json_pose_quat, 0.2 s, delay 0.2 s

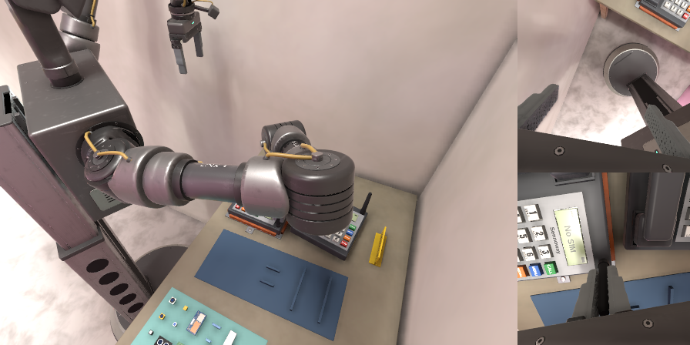R 389 -362 81, 0 0 -100, 57 -82 0, 11. L 376 70 394, 0 0 -100, -76 -65 0, 110. Base. Camera 74 -733 754, 39 58 -71, 82 -57 -1
{"right": {"position": [0.389, -0.362, 0.081], "rotation": [0.001, 0.955, 0.298, 0.001], "gripper": 0.011}, "left": {"position": [0.376, 0.070, 0.394], "rotation": [0.000, -0.909, 0.416, 0.002], "gripper": 0.110}, "base": [0.000, 0.000, 0.000]}

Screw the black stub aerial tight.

{"right": {"position": [0.388, -0.362, 0.081], "rotation": [0.002, 0.986, -0.167, 0.000], "gripper": 0.009}}
